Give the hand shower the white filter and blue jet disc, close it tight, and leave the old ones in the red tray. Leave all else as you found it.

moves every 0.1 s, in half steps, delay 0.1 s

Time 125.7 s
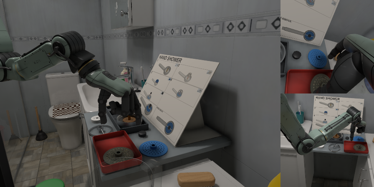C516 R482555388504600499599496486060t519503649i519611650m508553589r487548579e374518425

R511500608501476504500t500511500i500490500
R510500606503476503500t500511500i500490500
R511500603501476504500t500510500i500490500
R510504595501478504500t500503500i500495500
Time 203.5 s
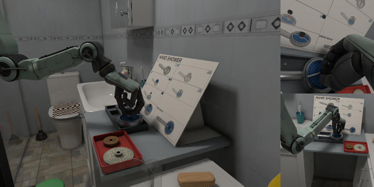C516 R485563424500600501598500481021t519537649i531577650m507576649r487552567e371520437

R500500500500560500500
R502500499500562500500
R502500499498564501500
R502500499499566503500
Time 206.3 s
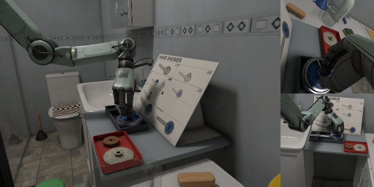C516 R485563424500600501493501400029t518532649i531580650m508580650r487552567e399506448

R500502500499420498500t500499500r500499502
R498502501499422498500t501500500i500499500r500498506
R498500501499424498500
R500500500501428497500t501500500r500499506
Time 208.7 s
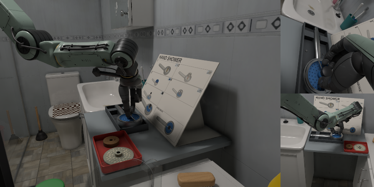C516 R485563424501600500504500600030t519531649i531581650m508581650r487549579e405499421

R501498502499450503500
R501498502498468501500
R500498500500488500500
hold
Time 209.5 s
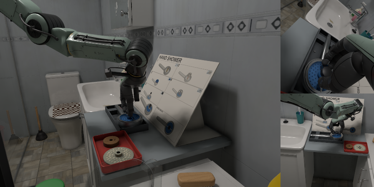C516 R485563424500600500475500597030t519531649i531580650m508580650r487549579e417486420

R500500500500504500500t500500499i500496500m500495500
R498500501500506500500t500498500i500496500m499500500
R498500501500508500500i500496500
R500500500500518500500i500495500m500501500
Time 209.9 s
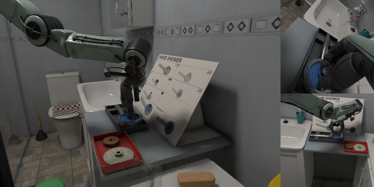C516 R485563425500600500478500598025t519531649i531575650m508577650r487549579e416487420

R500500500500532500500i500495500
R499500498500546500500t500505499i499499499m500498499
R499500498500558500500t501513497i499496498m500494498r500500498
R500500500500568500500t502520495i498493497m500491497r500500496
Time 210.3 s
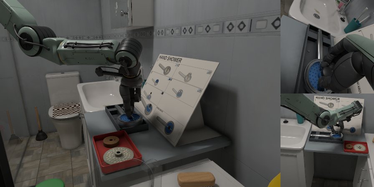C516 R485563424500600500506500600023t519533649i531572650m508577650r487549579e409496420

R501500502500572500500t503520494i499492497m500490496
R500500500500574500500i499491497m499489496r500500497
R500500500499576498500r500500497
R500500500499576498500t502518495i498491497r500500497
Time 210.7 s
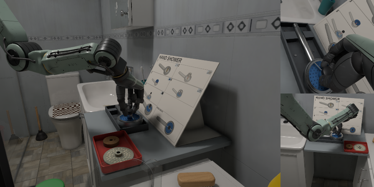C516 R485563424499600500558500581020t519536648i531571649m508577650r487549575e393509424

R500500500499574498500r500501497
R500500500499572498500r500501497
R499500498500568500500
R499500498500564500500t504518495r500501497
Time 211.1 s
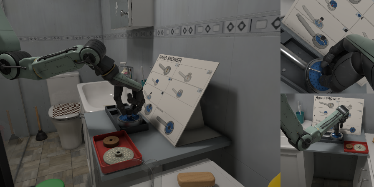C516 R485563425500600500593500538020t518535648i531571649m508577650r487550571e378517431

R499500498497562499500t503513497i499494498m500491497
R499500498497560499500r500501498
R499500498500560500500t504514496i498493498m500490496r500501499
R499500498500560500500t505516496m499489496
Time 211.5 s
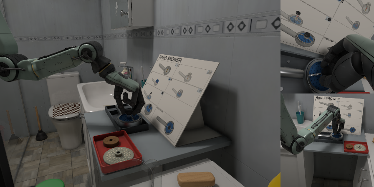C516 R485563425500600500600500492020t518535648i531571649m508577650r487551568e371520437

R499502496498562501500t504518495i498493498m499488495
R497502497499562503500
R497502497499564503500
R497504497499566503500t505518495i499493498m499486495
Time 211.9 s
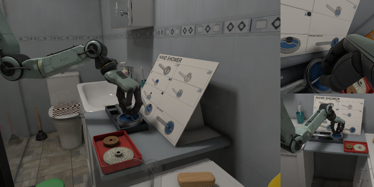C516 R485562425501600500585499448017t518537648i530568649m508578650r487551568e371520440

R494504496501568502500
R492504497501556504500
R492506497500538504500i499497499m499484494
R492508497500528504500
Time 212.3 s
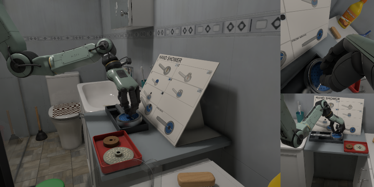C516 R486562425502600500555499417014t520538648i530564648m508578650r487551568e378518444

R493508499500526504500
R493508499500526504500
R491508499501528504500t500516495
R491508499501544504500
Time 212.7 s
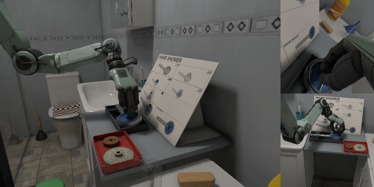C516 R486562424502600499538499408013t521539648i530563647m508578650r487551568e383516445

R491508499502562506500
R500500500500484500500i500502501
Rm499481492
R493496499t497514496i499497499m500484494
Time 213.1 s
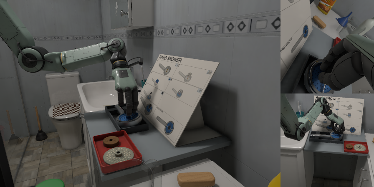C516 R486562424502600499530499405010t524541647i530564648m507576650r487551568e388513446

hold
hold
Rt495512496i500498500
hold
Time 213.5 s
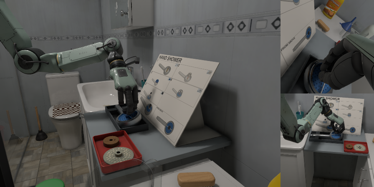C516 R486561424503600499533498406005t524543647i529561647m508573650r487551568e385515446

Rt495513496m499486494
R496502500501500504500t497507498m500492497
R498504501503500507500t500501500i500501500m500499500
Rt500499500m500501500
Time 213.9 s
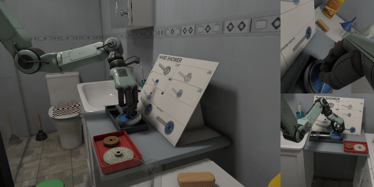C516 R486561424502600500533499406005t524542648i529560647m508573650r487551568e385515446

Ri500502500
R496502500501500504500t499499499i500502500m500500499
Ri500502500m500501500
Rt498495500i500505500m500504499
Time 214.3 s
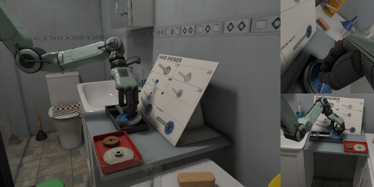C516 R486561424499600501533501406009t525541647i529562647m508576650r487551568e387514446

R498502501t496489501i501515502m500508500r500498505
Rt494485501i501518502m500509500r500497508
Rt494486501i501514502m500504500r500497508
Rt497493501i501507501r500499506
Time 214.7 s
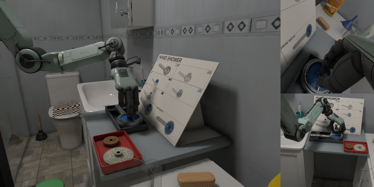C516 R486562424499600501533501406037t520526648i530580649m508585650r487548575e387514446

Rt500501500m500499500r500500504
R501502502t501507500i500499500m500498500
R501506502500498500500t501507499i500499500m500499500
R498508501500490500500t501516497i499494499m500494498r500501498
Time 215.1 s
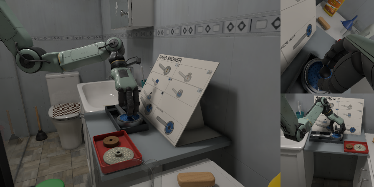C516 R486562424499600501533501406035t519528648i531582650m508583650r487548579e387514446

R498508501500476500500t500501500i500499500m500498500r500500501
R498506501499460498500t500503500i500499500m500498500r500500501
R498504501499444498500t501508498i500496499m500497499r500500497
R500502500502436499500t500498501i500501501m500501501r500500501
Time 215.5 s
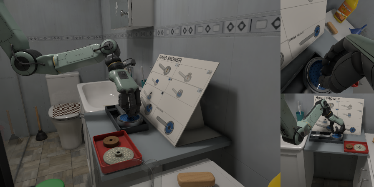C516 R485564425499600500555501416026t520535648i530579649m508580649r487548579e382516445

R500498500502434499500t499495501r500500501
R500498500501436497500t498494502i500503501
R502502499502438499500t499497501i500501500
R502502499502440499500t500499500
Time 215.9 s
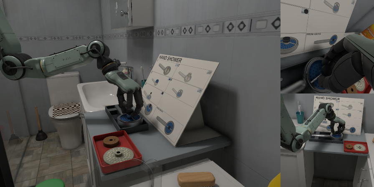C516 R485564425499600500588501452031t519531649i530581650m508581650r487548579e373520441

R500502500502440499500
R497500499502440499500t500501500
R499500498502442499500
R500502500502440499500
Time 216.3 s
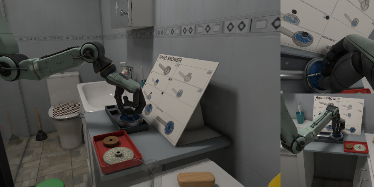C516 R485564425499600500600501497031t519531649i530581650m508581650r487548579e372520437

R500500500503438501500
R500498500503456501500
R500500500502482499500
hold
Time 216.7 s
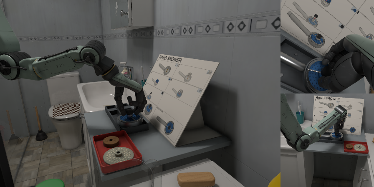C516 R486564425500600500594500534031t519531649i530581650m508581650r487548579e377518433

hold
Rt500501500i500499500m500499500
R501498497t500505500i500495500m500496500
R500498496t500506500i500494500m500495500
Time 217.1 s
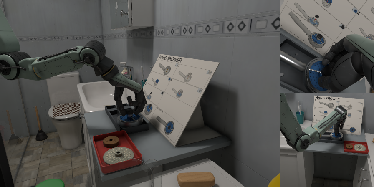C516 R485564425500600500594500534029t520532649i530581650m508580650r487548579e377518432

R499496496t500501500i500494500m500494500
Ri500494500m500498500
Rt500506498i500497499m500497498
R500498500500502500500t501516496i499496498m500495497r500500498
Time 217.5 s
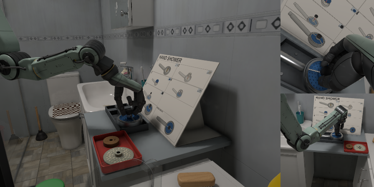C516 R485563424500600500594500533023t520533649i531574651m508576650r487548579e377518432

R500498500500504500500t501522494i499493497m500493497r500500496
R500498500500508500500t501516496i499494498m500494498
R500498500500518500500i499493498m500493498r500500496
R500498500500526500500r500500497
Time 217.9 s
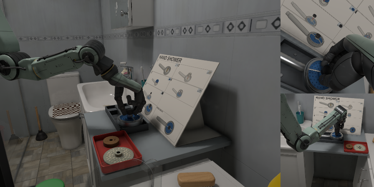C516 R485563424499600501596500528020t519536649i531575650m508577650r487548576e376518433

R499498498498532501500m499492497r500500497
R499498498498534501500t503515496r500501497
R500498500500536500500t505517495i498492497m499491496r500501497
R501498497500538500500t507519495i498491497m500490496r500501497
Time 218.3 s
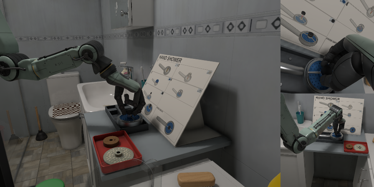C516 R485563424499600501600501505020t516537648i531574650m508577650r487549571e373519435

R501500497500538500500t508521494i498491497m500488495r500501497
R500500500500496500500t510521494
Rm499488495r500502499
Rt512521493
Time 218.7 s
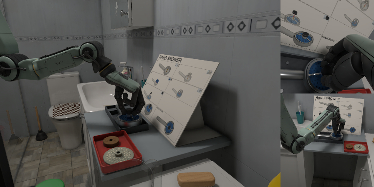C516 R485563424499600501600501495020t515537648i531573649m509577650r487550568e372520437

R500500500500500500500
hold
Rt508517496i498493498m499491497
Rt503506499i499497499m500496499
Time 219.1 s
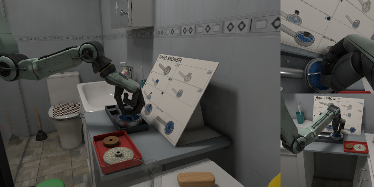C516 R485563424499600501600501497020t516537648i531574650m508577650r487552568e372520436

R500500500498500501500t500499500i500501500m501500500
Rm500501500
Rt501500500i500501500
R500500500t501500500i500501500m500501500
R500496500t501498500i500503500m500503500
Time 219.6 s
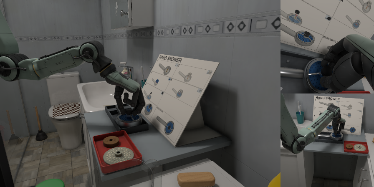C516 R485563424498600500600502497024t515534649i532575650m508579650r487552568e372520436

R500476500t502494500i500508500m500506500r500499503
R497450499t503491500i499511500m500508500r500497507
R484430493499496498500t503490500i499511500m500510500r500497508
R469422487499488498500t502490500i499510500m500510500r500499506
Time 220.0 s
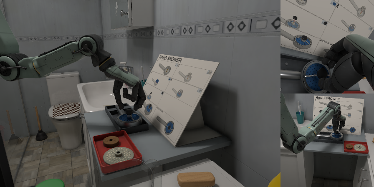C516 R484556424499600500600501497040t518527649i531585650m508586650r487549573e373520436

R455426479500482500500t501491500i500509500m500509499r500500505
R449436475501480502500m500504499r500500503
R454450477501482502500
R462460481501484502500
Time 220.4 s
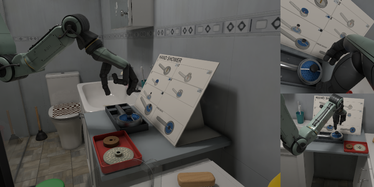C516 R475540420501600499600499510060t519517649i531595650m508596649r487549579e371520434

R471470486501488502500
R479478491501492502500r500500501
R490490496
hold
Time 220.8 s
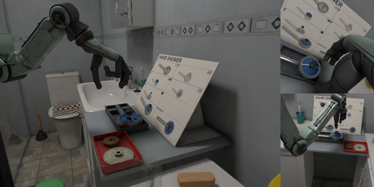C516 R469534417501600500598499518060t519516649i531596650m508596649r487549580e370520432

R500500500
hold
hold
hold
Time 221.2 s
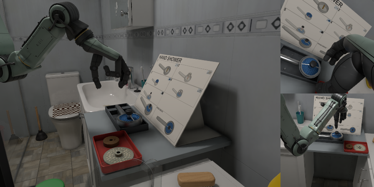C516 R469534417500600500598500518061t519516649i531596650m508596649r487549580e370520432

hold
hold
hold
hold
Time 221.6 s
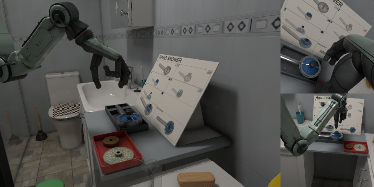C516 R469534417500600500598500518061t519516649i531596650m508596649r487549580e370520432

hold
hold
hold
hold
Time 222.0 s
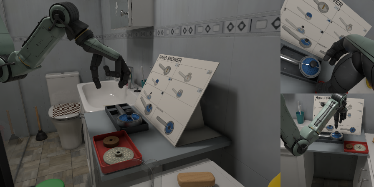C516 R469534417500600500598500518061t519516649i531596650m508596649r487549580e370520432

done
